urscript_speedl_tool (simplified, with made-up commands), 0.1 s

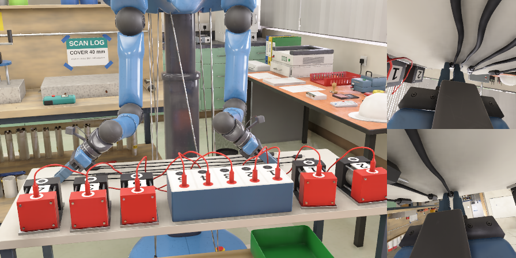R -437 541 1258, -76 64 -12, 16 0 -99, 13. L 267 541 1370, 77 64 -1, 1 0 100, 13. Base. Camera 1399, 0 29 96, 100 1 0

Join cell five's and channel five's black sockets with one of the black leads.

right: speedl(in_tool([-0.039, -0.006, -0.039, -0.01, 0.05, 0.01]), a=5)
right: rq_move(255)
left: speedl(in_tool([-0.036, 0.004, -0.044, 0.07, 0.02, -0.04]), a=5)
left: rq_move(255)
set_base([0.000, 0.000, 0.00])
